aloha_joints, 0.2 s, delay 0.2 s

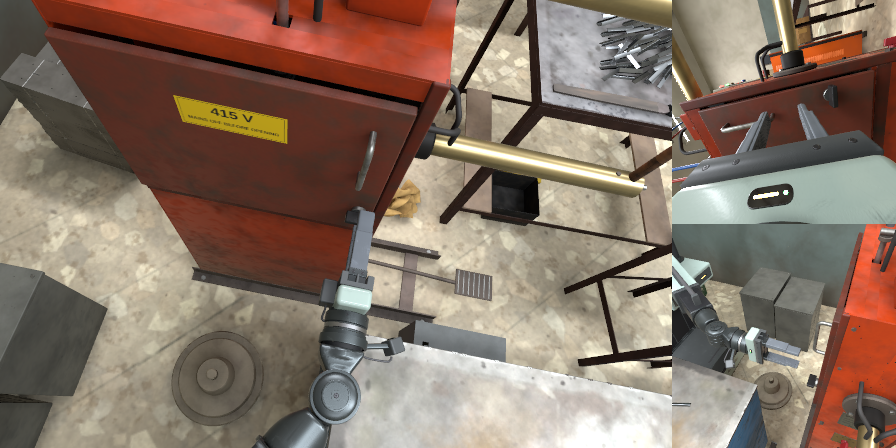R joints 32 104 89 -31 1, 836 -331 900, 100 -1 -1, -1 0 -100, 49. Torso joints 403. Camera 560 -268 1521, 40 -3 -92, 17 -98 11
[0.555, 0.104, 1.548, -0.549, 0.020, 0.45, 0.403]

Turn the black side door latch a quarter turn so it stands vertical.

[0.555, 0.104, 1.574, -0.549, -0.002, 0.45, 0.378]
